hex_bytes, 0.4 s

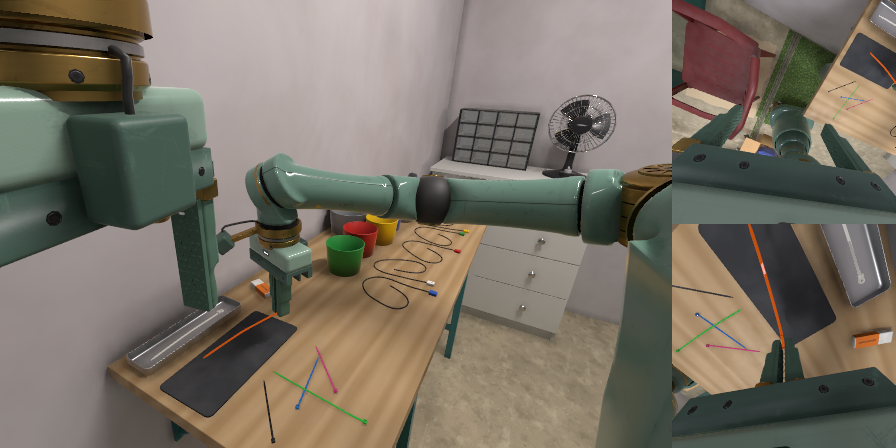R -78 345 482, 1 100 -1, -66 1 75, 5. L -101 125 132, 0 100 0, 30 0 95, 110. Camera 408, 2 37 93, 100 -4 0

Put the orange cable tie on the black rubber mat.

86089A8048057FA720FFF800800800800800800000
